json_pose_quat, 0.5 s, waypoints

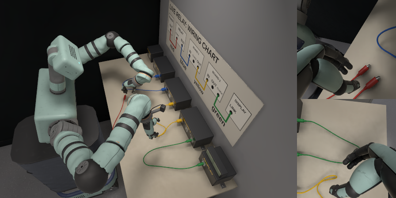R 500 -272 193, 58 38 -72, -37 -66 -65, 46, tips 13 10 104, 17 69 105, 4 69 105. L 447 84 79, -2 8 -100, 91 -41 -5, 24, tips 13 -21 105, 18 -58 105, 3 -58 106. Base. Camera 335 -695 926, 18 62 -76, 96 -29 -1
{"right": {"position": [0.500, -0.272, 0.193], "rotation": [0.291, -0.882, 0.289, -0.231], "gripper": 0.046, "thumb": [0.013, 0.010, 0.104], "index": [0.017, 0.069, 0.105], "middle": [0.004, 0.069, 0.105]}, "left": {"position": [0.447, 0.084, 0.079], "rotation": [0.040, -0.840, -0.540, -0.015], "gripper": 0.024, "thumb": [0.013, -0.021, 0.105], "index": [0.018, -0.058, 0.105], "middle": [0.003, -0.058, 0.106]}, "base": [0.000, 0.000, 0.000]}

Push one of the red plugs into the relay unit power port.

{"right": {"position": [0.500, -0.272, 0.194], "rotation": [0.291, -0.883, 0.288, -0.231], "gripper": 0.047, "thumb": [0.013, 0.009, 0.105]}, "left": {"position": [0.448, 0.085, 0.066], "rotation": [0.036, -0.841, -0.540, -0.015], "middle": [0.003, -0.058, 0.105]}}
